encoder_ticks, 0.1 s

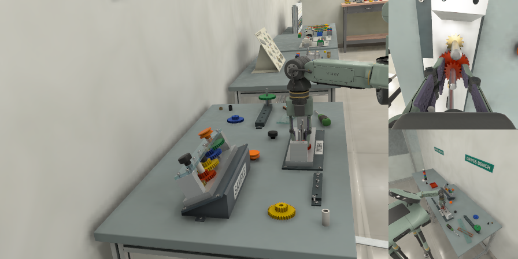R joints -83 106 76 124 70 92 59, 586 115 58, 0 0 -100, 98 -21 0, 31. Torso joints 603. Base. Camera 855 1407 568, 6 -95 -32, -99 -3 -11
1106,3250,2915,3459,2839,3099,2716,31,603,0,0,2048

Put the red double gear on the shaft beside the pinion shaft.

1106,3247,2920,3463,2844,3095,2713,21,603,0,0,2048
